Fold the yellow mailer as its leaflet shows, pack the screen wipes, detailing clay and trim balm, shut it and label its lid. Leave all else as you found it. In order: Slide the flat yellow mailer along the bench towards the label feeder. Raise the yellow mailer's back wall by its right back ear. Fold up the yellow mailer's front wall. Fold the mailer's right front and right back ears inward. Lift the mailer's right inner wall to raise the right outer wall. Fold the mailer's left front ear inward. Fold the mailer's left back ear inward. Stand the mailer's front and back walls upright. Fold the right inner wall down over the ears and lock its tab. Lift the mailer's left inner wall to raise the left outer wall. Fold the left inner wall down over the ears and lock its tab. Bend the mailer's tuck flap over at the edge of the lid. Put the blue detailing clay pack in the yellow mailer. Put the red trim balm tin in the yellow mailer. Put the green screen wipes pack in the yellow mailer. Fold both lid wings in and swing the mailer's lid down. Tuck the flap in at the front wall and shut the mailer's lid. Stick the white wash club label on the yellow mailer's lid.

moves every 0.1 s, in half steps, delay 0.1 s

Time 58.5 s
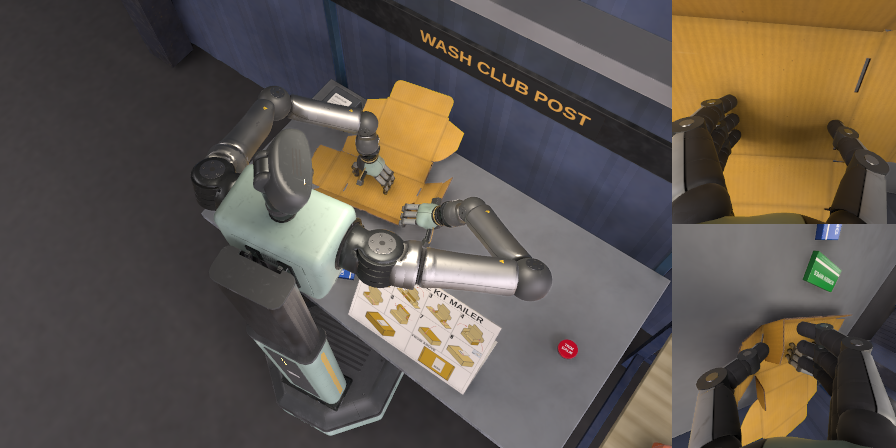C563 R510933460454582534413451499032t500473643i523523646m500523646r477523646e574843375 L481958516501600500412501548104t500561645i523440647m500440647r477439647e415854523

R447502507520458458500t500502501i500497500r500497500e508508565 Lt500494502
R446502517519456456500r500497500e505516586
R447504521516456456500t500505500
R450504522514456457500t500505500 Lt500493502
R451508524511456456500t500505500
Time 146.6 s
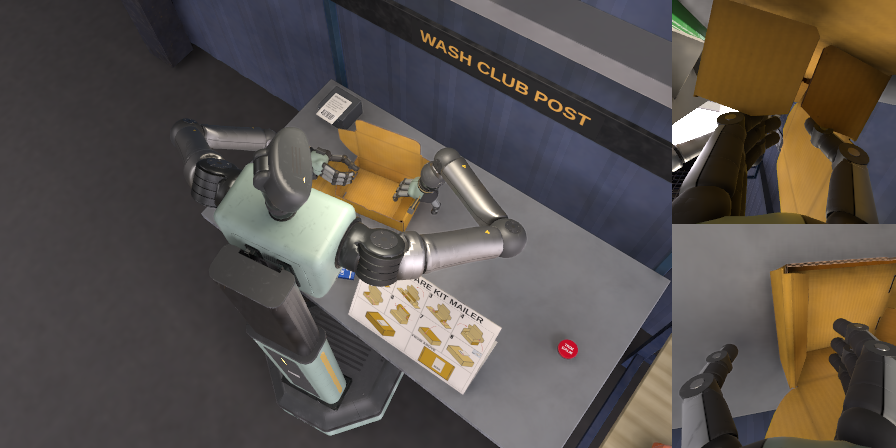C563 R518941482480597514414475545110t500435645i523563647m500563646r477563647e567861409 L463940512588523459536524590028t500534648i523492647m500489646r477489647e346871511

R541514479
R534514482
R526508485
R518502488
R517500489
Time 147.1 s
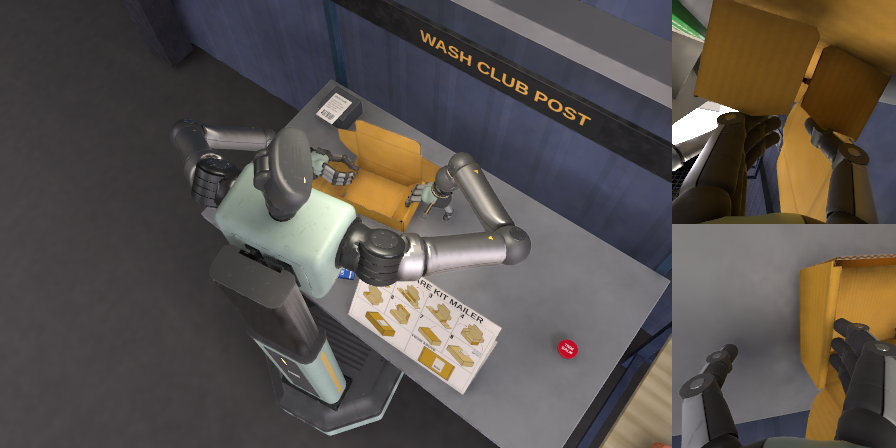C563 R527944478479597512414476545111t500435645i523564646m500564646r477564646e569860403 L463940512588523459536524590028t500534648i523492647m500489646r477489647e346871511

R522500485m500499501
R524500486i500498501
R526504485m500498501r500498501
R524508486i500497501r500497501
R523512487m500497501
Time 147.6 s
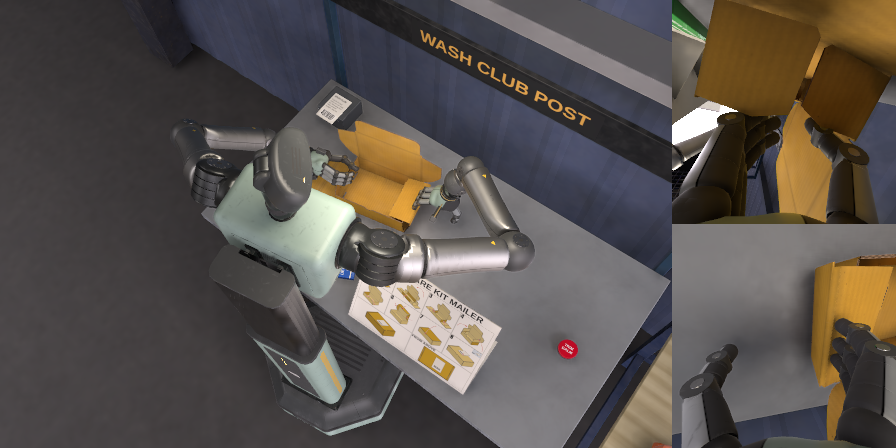C563 R533944474478597512414475545111t500435645i523564646m500564646r477564646e570858398 L463940511588523459536525590028t500534648i523492647m500489646r477489647e346871511

R522514485
R520516487r500497501
R515518490
R510514493i500498501
R501494497
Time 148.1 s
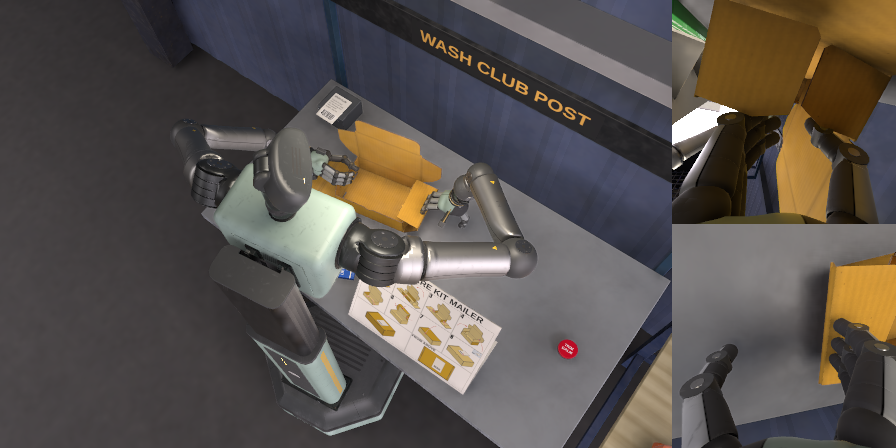C563 R539947471478597513414474545110t500435645i523563647m500563647r477563647e571857394 L463940511588523459536525590028t500534648i523492647m500489646r477489647e346871511

R488472503
R470462516i500501500m500501500r500500499
R457466522i500501499r500501499
R470480516r500502499
Rr500502500
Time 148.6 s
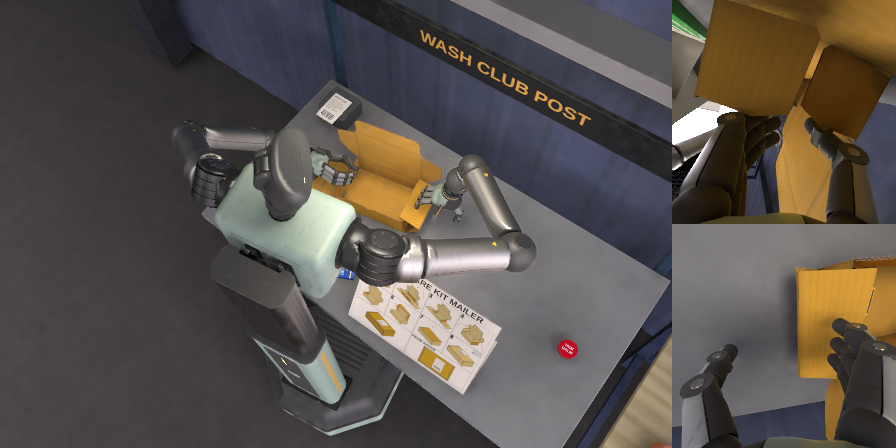C563 R532940475479597512414476545110t500435645i523562647m500562647r477562646e571857399 L463940512588523459536525590028t500534648i523492647m500489646r477489647e346871511

Ri500501500
hold
R496496501t500502500i500498500r500498500e502492506
R471480510498500497500t500506500i500494500m500496499r500494500e501482531
R447468521496500493500t500509500i500490500m500493499r500491500e498470562
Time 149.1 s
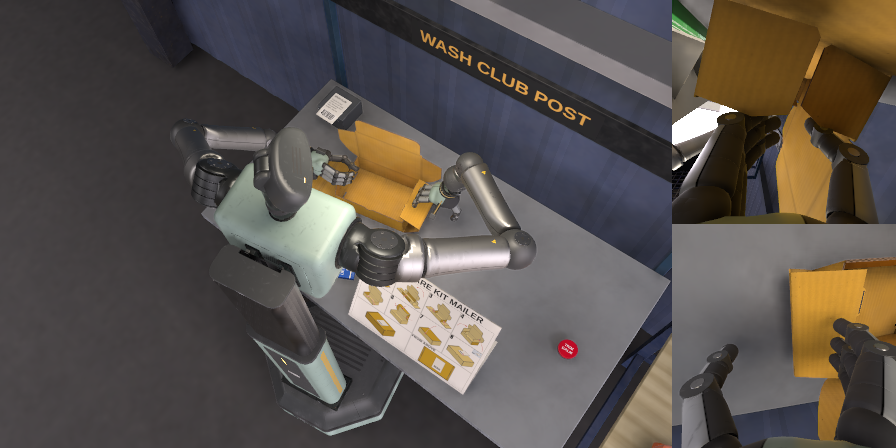C563 R530938476480597511414477546107t500437645i523561647m500562647r477561647e571855402 L463940511588523459536525590028t500534648i523492647m500489646r477489647e346871511

R439478527494500487500t500511500i500489500m500490500r500489500e489468584
R445498525492500484500t500509500i500488500m500489500r500488500e481472593
R468522517492500484500t500507500i500488500m500489500r500488500e477480581
R489534505492500484500t500505500i500488500m500488500r500488500e479484562
R508522494492500484500t500506500i500488500m500488500r500488500e484482544
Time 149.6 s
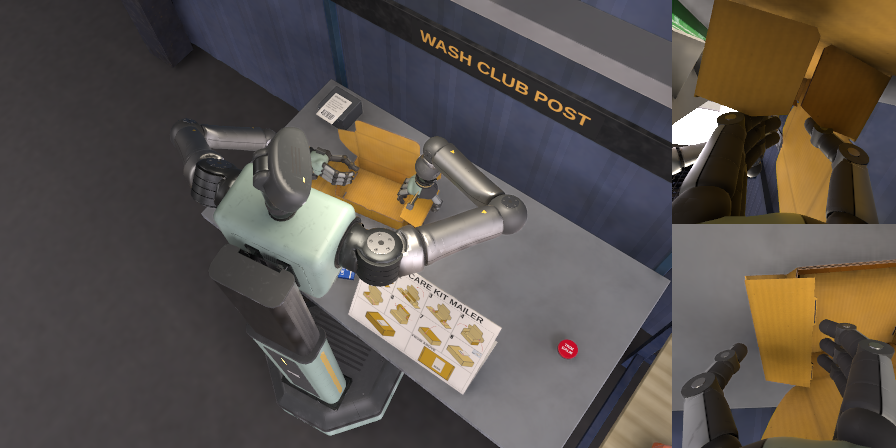C563 R519940481493600505412492547081t500448645i523544647m500546647r477545646e566848423 L463940512588523458536525590028t500534648i523492647m500489646r477489647e346871511

R523504487493500486500t500507500i500495500m500490500r500495500e491470530
R529492483492500488500t500509500i500495500m500495500r500495500e500462514
R531486482494500492500t500510500m500496500r500497500e503462505
R534484479496500493500t500505500i500499500m500499500r500499500e508458494
R539486476497500495500t500506500i500494500m500494500r500494500e510464486
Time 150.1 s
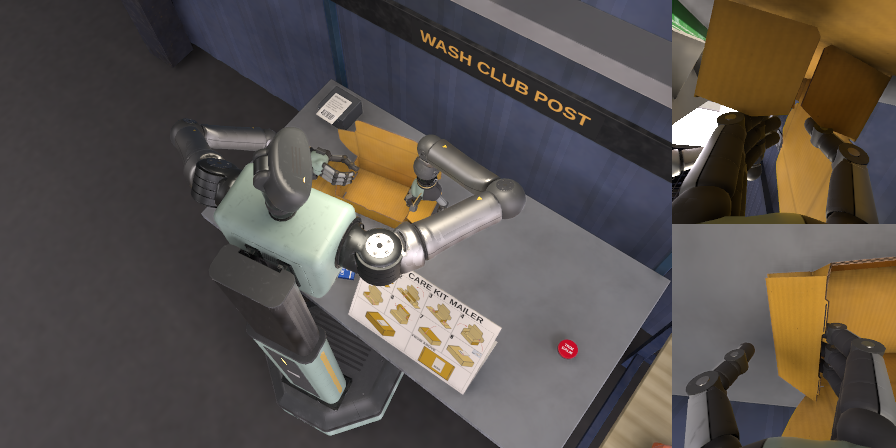C563 R527938477504600499412504547062t500458645i523537647m500537647r477537647e566838426 L463940511588523459536525590028t500534648i523492647m500489646r477489647e346871511

R550494471t500516498i500489499m500489499r500489499e516478467
R561504466t500524495i500485498m500486498r500485498e523488448
R565518464501500502500t500501500i500502500m500502500r500502500
R565530464502500503500i500507501r500507501
R560546467503500505500i500511501r500511501
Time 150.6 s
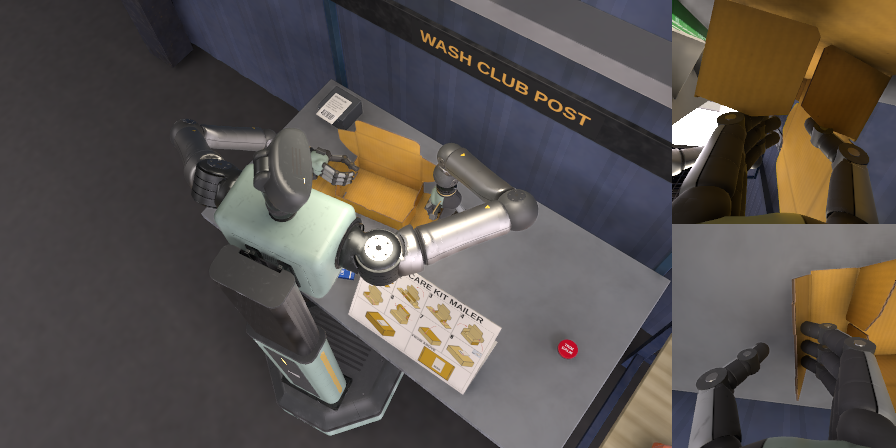C563 R543941468504600499412504547045t500469644i523532646m500532646r477532646e572836412 L463940511588523459536525590028t500534648i523492647m500489646r477489647e345871511

R553556471504500507500i500505500r500505500
R542556476i500501500r500501500
R531550482
R517540489
R508530494499500496500
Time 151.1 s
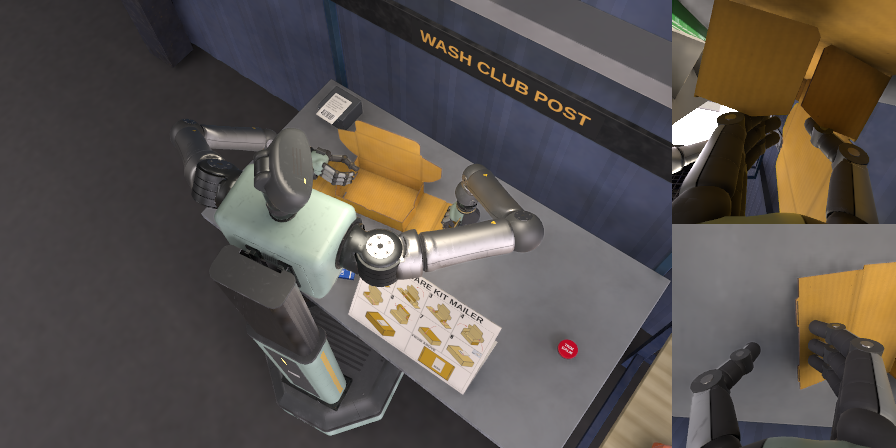C563 R553955463500600500412500547056t500463645i523536647m500536647r477537647e573842405 L463940511588523459536525590028t500534648i523492647m500489646r477489647e345871511

R502520499
R502512499498500497500
R508504494
R518498488
R534494479
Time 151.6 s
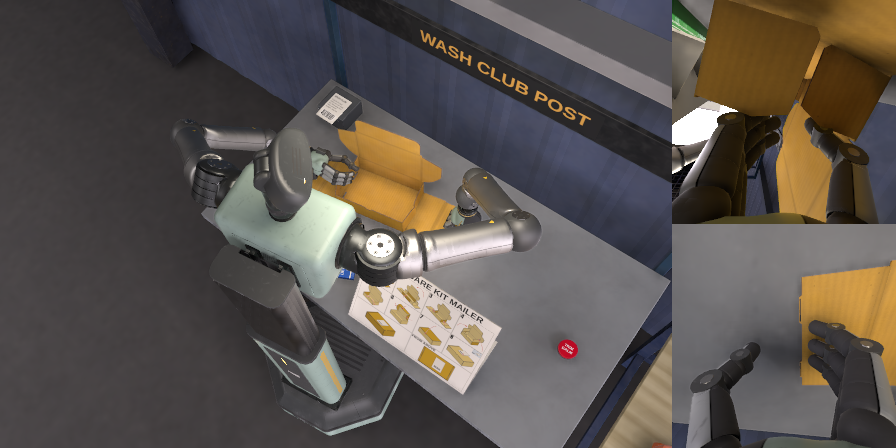C563 R556958461503600499412503547056t500463645i523536647m500536647r477537647e573844405 L463940511588523459536525590028t500534648i523492647m500489646r477489647e345871511

R542490476501500502500r500499500
R533474480506500513500
R513454491515500526500
R489436505521500539500
R466430518524500546500
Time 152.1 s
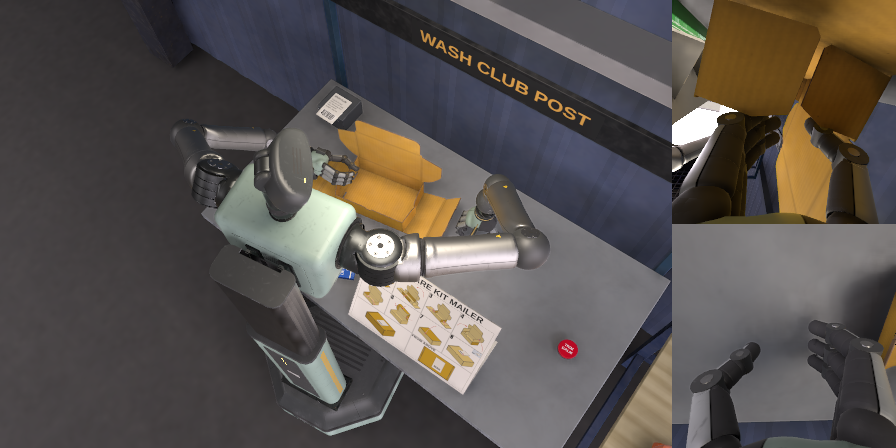C563 R561949458485599508413483546056t500462645i523536647m500536647r477536647e575839389 L463940511588523459536525590028t500534648i523492647m500489646r477489647e345871511

R449432527526500550500
R445442530526500545500
R465468519515500526500
R487488506505500511500
hold
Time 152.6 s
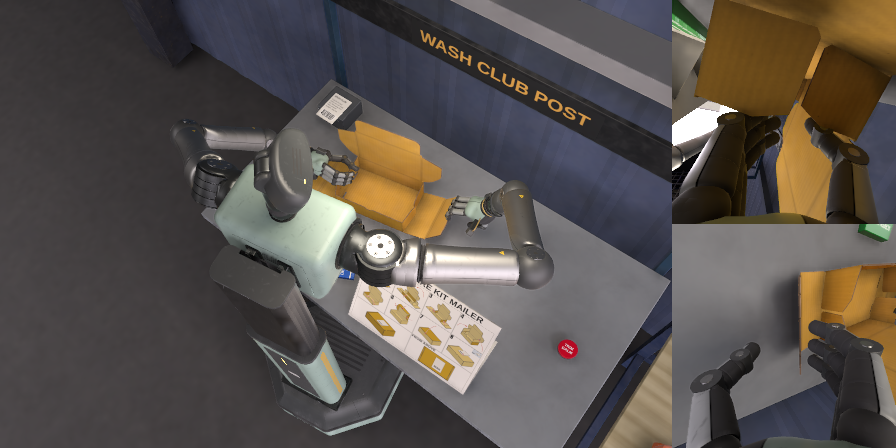C563 R551937464456587524423450540056t500462645i523536647m500536647r477536647e575839380 L463940511588523459536525590028t500534648i523492647m500489646r477489647e345871511

R499500498
hold
hold
R505522479503498515500
R513544462507498529500
R506558467505500521500
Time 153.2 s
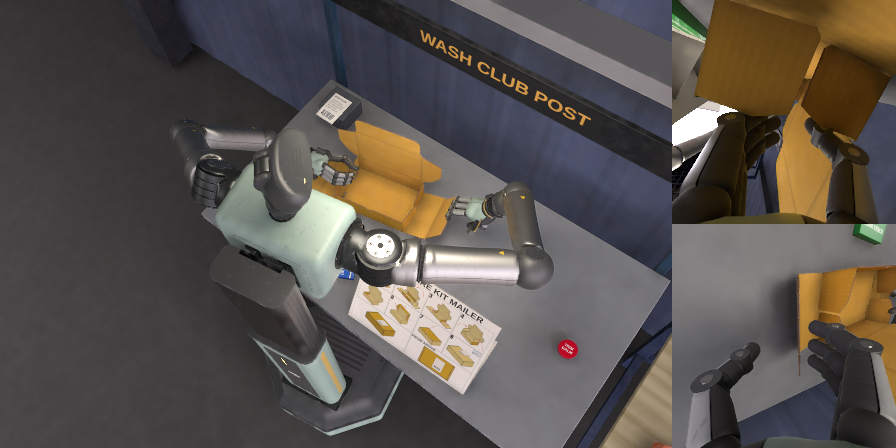C563 R552940461449582525427443539056t500462645i523536647m500536647r477536647e574841379 L463940511588523459536525590028t500534648i523492647m500489646r477489647e346871512

R489558481500498510500e497522521
R467538501503498512500e497520521
R452512515511502519500e498518511
R449488517516502530500e497520502
R453470520518502534500
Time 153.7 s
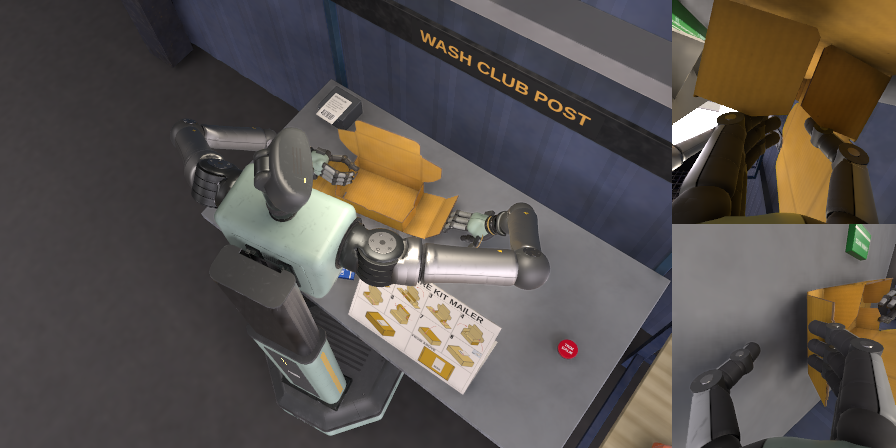C563 R545950460435570529439429535056t500462645i523536647m500536647r477536647e574847383 L463940511588523459536525590028t500534648i523492647m500489646r477489647e346871511

R452460525512500521500
R446456531507500507500
R442460539506504498500
R444472545510506493500
R444482552514508493500r500501500
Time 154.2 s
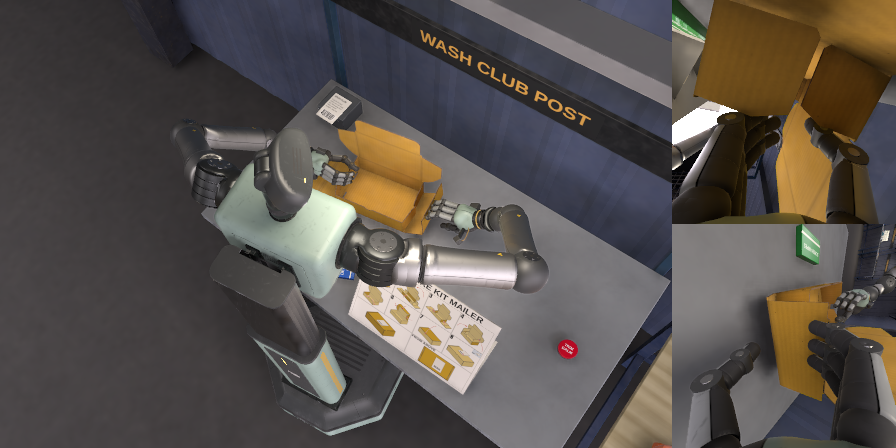C563 R530940469428559537448419528056t500462645i523536647m500536647r477535647e573848381 L463940511588523459536525590028t500534648i523492647m500489646r477489647e346871511

R443490555514508493500
R443498555511506495500
R444506552508506497500e497520543
R453522541504504495500e496520541
R470526527498500489500t500497501 Lt500502501
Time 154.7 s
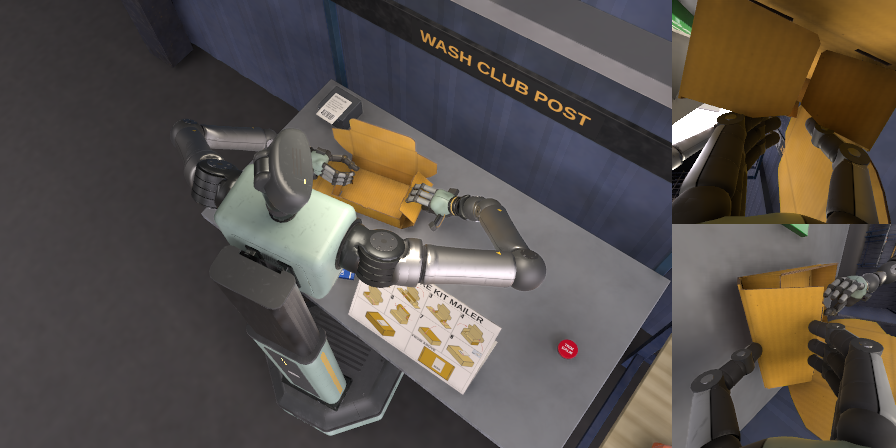C563 R516939483434559547445420524055t500464645i523536647m500536647r477536647e573852388 L463940511588523459536525590029t500535648i523492647m500489646r477489647e346871511

R483526514488502479500
R486524512482502469500
R487528509479502461500 Lt500503501
R488528508479502461500 L496508498496500501500t500502501
R492518503488502475500t500501500
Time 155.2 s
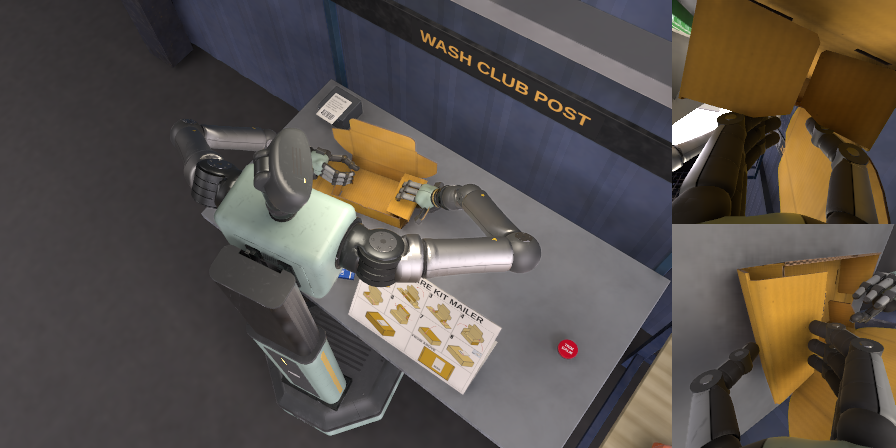C563 R512947488453579538427440534057t500461645i523538647m500536647r477536647e572852401 L463940512588523459536524590029t500536649i523492647m500489646r477489647e346871511

Ri500496500
Rt500503499i500497500r500499500 L499508498
Rt500506499i500495500m500496500r500497500
Ri500495500
hold
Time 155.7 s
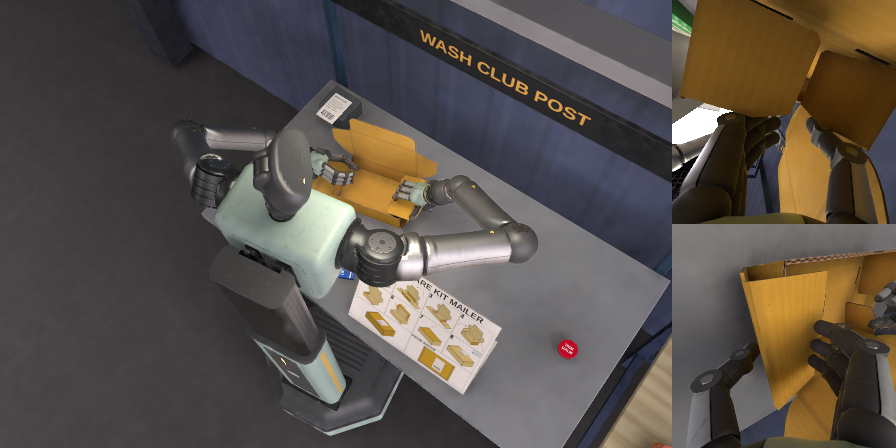C563 R512947488458583536424446536056t500464645i523542646m500539646r477536647e571852402 L463940512588522459536525590029t500536649i523492647m500489646r477489647e346871511

R495506503493500490500
R484496516485500478500
R477492523483502463500
R475494524483504446500e464478626
R481500515489504440500t500507499i500498500e450482630
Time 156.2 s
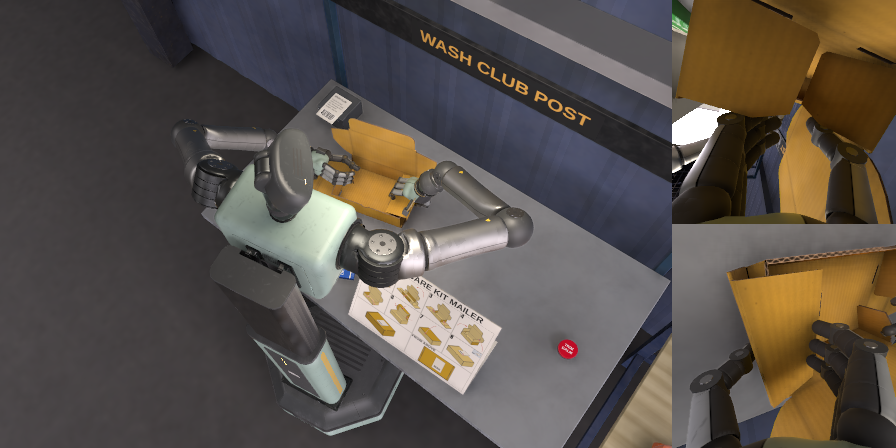C563 R509946491480594527414470542058t500461645i523539646m500537646r477534647e567849419 L464940512588523459536525590030t500536649i523492647m500489646r477489647e346871511

R488506508496504445500e445490615
R495516503504504452500
R502526503510504462500i500499502m500497501r500499500
R508534504516502470500
R514540503523502473500t500512498m500497501r500498499
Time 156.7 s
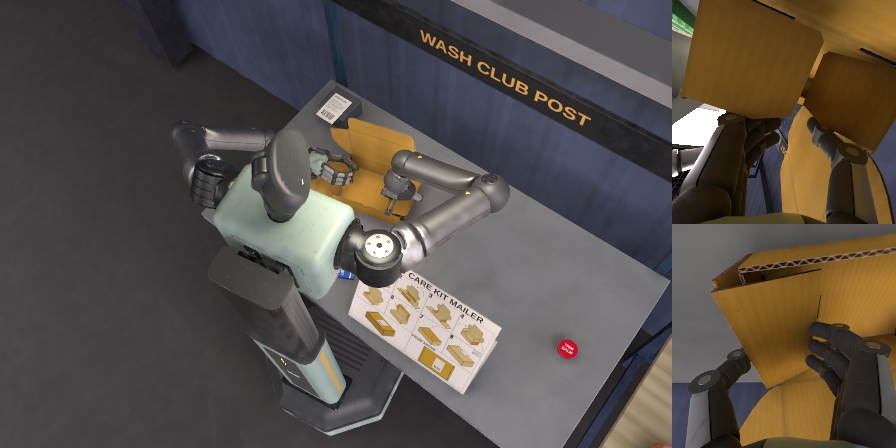C563 R507945492513593535410496543059t500458645i523536641m500535646r477533647e559848436 L463940512588522459536524590031t500538649i523492647m500489646r477489647e346871511

R518544505525504473500t500514498i500499505
R521550503525504473500e477538516
R519546504525502473500e479530519
R520542501524502479500t500513498i500495500m500493503r500499500e482512520
R521542503520504484500e479494536 L502508499
